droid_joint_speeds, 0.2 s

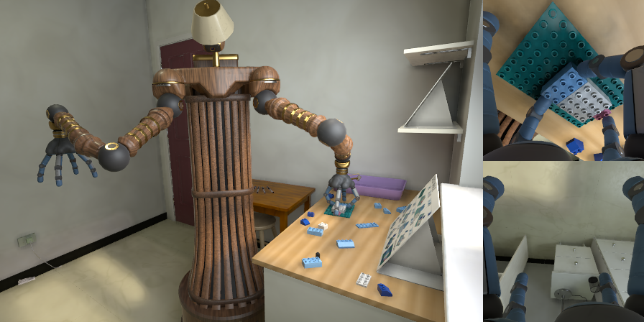R joints 17 65 75 123 -75 -115 -144, 230 -701 286, 0 0 -100, 98 17 0, 195, tips 0 -110 179, 109 0 179, 0 109 179, -109 0 179. L joints 22 76 123 122 -59 -71 82, 145 636 20, 0 0 -100, 57 82 0, 59, tips 0 39 170, 115 0 177, 0 -40 170, -119 0 175. Torso joints 369. Base. Camera 1487 -11 566, -98 8 -20, 9 100 -4

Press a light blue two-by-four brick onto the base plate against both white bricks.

[0.00, 0.00, 0.00, 0.00, 0.00, 0.00, 0.00, 0.00, 0.000, 0.000, 0.000, 0.000, 0.000, 0.000, 0.000, 0.000, 0.000, 0.000, 0.000, 0.000, -0.01, 0.02, -0.02, 0.04, -0.02, -0.02, -0.01, 0.69, 0.000, 0.010, 0.013, 0.000, 0.000, 0.000, 0.000, -0.011, 0.014, 0.000, 0.000, 0.000, 0.001, 0.000, 0.000, 0.00]
